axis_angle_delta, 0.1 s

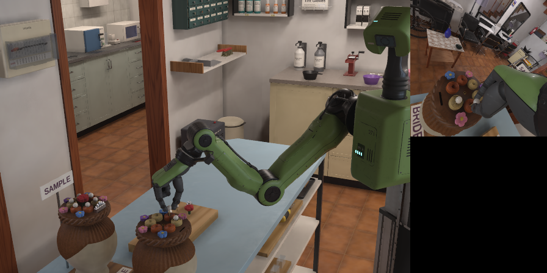R 643 -186 1090, 1 -2 -100, 100 -6 1, 3, tips 15 32 124, 16 55 126, 7 45 63, -11 43 56. Base. Camera 979 1012 1734, -33 -88 -33, -93 36 -3

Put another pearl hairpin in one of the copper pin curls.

position: 0.0 0.0 0.0; rotation: 0.42 0.86 0.29 0.3; gripper: 0.0; thumb: 0.1 0.0 0.0; index: 0.0 -0.1 0.0; middle: 0.0 -0.1 0.0; ring: 0.1 -0.1 0.0
base: 0.0 0.0 0.0
